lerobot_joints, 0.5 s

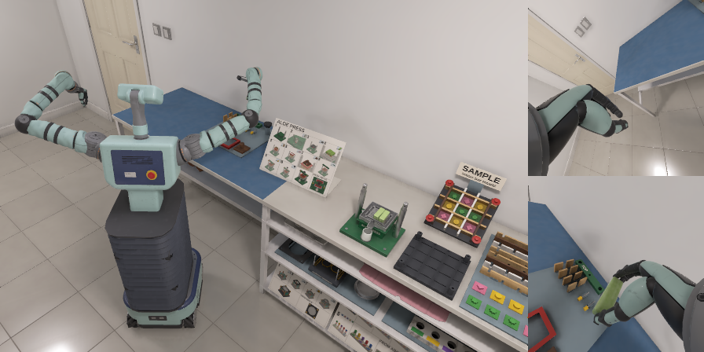R joints 99 91 -59 67 120 -90 53, 606 -493 312, 8 24 -97, 94 -34 -1, 66, tips 13 1 105, 20 80 106, 6 80 105. L joints 103 115 -60 112 132 -90 48, 454 398 314, 0 0 -100, -100 9 0, 1, tips 13 -29 104, 13 -49 105, 6 -37 62. Torso joints 156. Base. Camera -1374 -523 1240, 79 -3 -61, -1 -100 3
{"right_j1.pos": 98.8, "right_j2.pos": 91.2, "right_j3.pos": -58.9, "right_j4.pos": 67.5, "right_j5.pos": 120.4, "right_j6.pos": -90.0, "right_j7.pos": 53.2, "right_grip.pos": 82, "right_thumb_x.pos": 12.8, "right_thumb_y.pos": 0.9, "right_thumb_z.pos": 104.8, "right_index_x.pos": 20.4, "right_index_y.pos": 80.0, "right_index_z.pos": 105.8, "right_middle_x.pos": 5.6, "right_middle_y.pos": 80.0, "right_middle_z.pos": 105.1, "left_j1.pos": 102.6, "left_j2.pos": 115.3, "left_j3.pos": -59.7, "left_j4.pos": 111.7, "left_j5.pos": 131.7, "left_j6.pos": -90.4, "left_j7.pos": 48.2, "left_grip.pos": 1, "left_thumb_x.pos": 12.7, "left_thumb_y.pos": -29.3, "left_thumb_z.pos": 104.2, "left_index_x.pos": 13.4, "left_index_y.pos": -49.2, "left_index_z.pos": 105.1, "left_middle_x.pos": 5.5, "left_middle_y.pos": -36.8, "left_middle_z.pos": 62.2, "t1.pos": 155.8, "forward.pos": 0.0, "left.pos": 0.0, "turn_left.pos": 0.0}

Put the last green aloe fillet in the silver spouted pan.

{"right_j1.pos": 98.4, "right_j2.pos": 91.4, "right_j3.pos": -58.8, "right_j4.pos": 66.8, "right_j5.pos": 120.8, "right_j6.pos": -89.6, "right_j7.pos": 52.3, "right_grip.pos": 64, "right_thumb_x.pos": 13.7, "right_thumb_y.pos": 23.6, "right_thumb_z.pos": 104.4, "right_index_x.pos": 19.9, "right_index_y.pos": 69.6, "right_index_z.pos": 106.8, "right_middle_x.pos": 5.3, "right_middle_y.pos": 67.7, "right_middle_z.pos": 104.1, "left_j1.pos": 103.0, "left_j2.pos": 115.0, "left_j3.pos": -59.0, "left_j4.pos": 112.3, "left_j5.pos": 131.7, "left_j6.pos": -91.4, "left_j7.pos": 49.6, "left_grip.pos": 1, "left_thumb_x.pos": 12.8, "left_thumb_y.pos": -29.3, "left_thumb_z.pos": 104.2, "left_index_x.pos": 13.0, "left_index_y.pos": -48.8, "left_index_z.pos": 105.2, "left_middle_x.pos": 5.5, "left_middle_y.pos": -36.8, "left_middle_z.pos": 62.3, "t1.pos": 155.9, "forward.pos": -5.9, "left.pos": -21.8, "turn_left.pos": -2.8}
